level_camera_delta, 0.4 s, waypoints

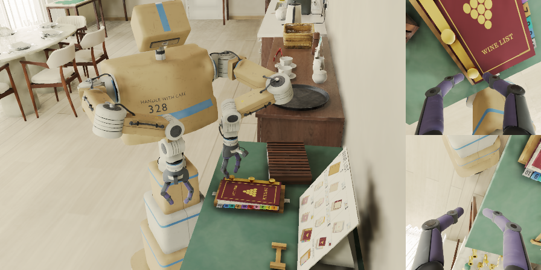R -140 871 1089, 0 100 0, 100 0 6, 36, tips 0 -27 146, 0 26 147. L 69 917 1318, 0 100 0, -67 0 -74, 36, tips 0 26 146, 0 -26 146. Base. Camera 1007, -3 48 88, 100 6 0

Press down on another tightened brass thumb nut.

R501500500t500499500i500501500 L500518501500499500501t500500500i500499500 B500500500
